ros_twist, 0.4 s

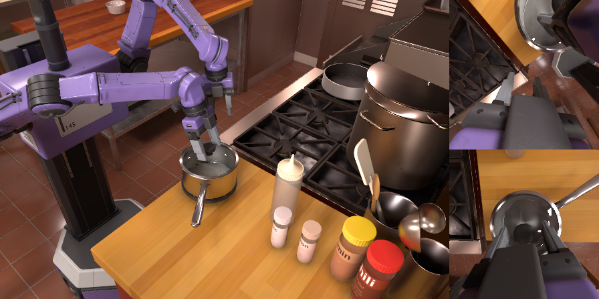R 549 142 150, 31 5 -95, 18 -98 0, 70. L 483 273 192, 8 7 -99, -77 -63 -11, 42. Camera 1093 -447 825, -49 59 -65, 77 64 1

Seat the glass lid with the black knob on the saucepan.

right_twist: {linear: {x: 0.000, y: -0.003, z: 0.053}, angular: {x: 0.00, y: 0.00, z: 0.00}}
right_gripper: {position: 0.070}
left_twist: {linear: {x: 0.000, y: 0.000, z: 0.000}, angular: {x: 0.00, y: 0.00, z: 0.00}}
left_gripper: {position: 0.042}
